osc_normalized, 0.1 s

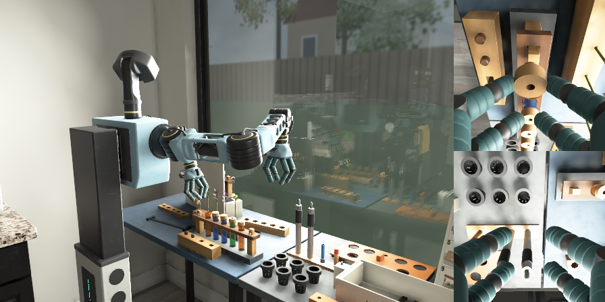R 383 -419 340, 0 0 -100, 0 100 0, 28, tips 18 -23 131, 19 22 131, -19 22 131, -19 -22 131. L 351 -6 192, 1 -33 -94, 100 3 0, 23, tips 19 20 131, 19 -19 131, -19 -12 129, -19 12 129. Base. Camera -636 -1184 673, 69 70 -18, 71 -71 -2

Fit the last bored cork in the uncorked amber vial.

[0.000, 0.000, 0.000, 0.000, 0.000, 0.000, 0.49, 0.000, 0.000, 0.000, 0.000, 0.000, 0.000, 0.000, 0.000, 0.000, 0.000, 0.000, 0.000, 0.010, -0.081, -0.032, -0.004, 0.000, -0.018, 0.85, 0.000, 0.000, 0.000, 0.000, 0.000, 0.000, 0.000, 0.000, 0.000, 0.000, 0.000, 0.000, 0.000, 0.000, 0.000]
